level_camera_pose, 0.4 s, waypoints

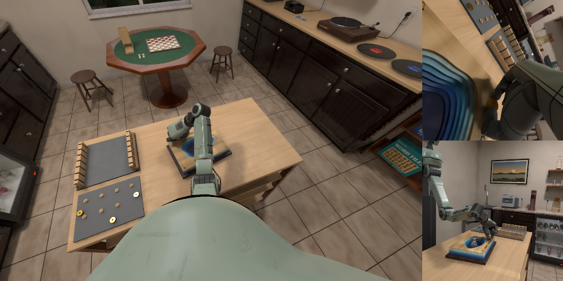R -192 734 555, -18 93 32, -92 -4 -40, 8, tips 22 36 128, 24 74 130, 8 52 85, -13 48 75. Base. Camera 796, 0 80 59, 100 0 0
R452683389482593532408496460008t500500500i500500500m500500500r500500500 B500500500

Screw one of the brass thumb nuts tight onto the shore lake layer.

R453683389491593535401496485000t501507497i501492497m500500493r500501495
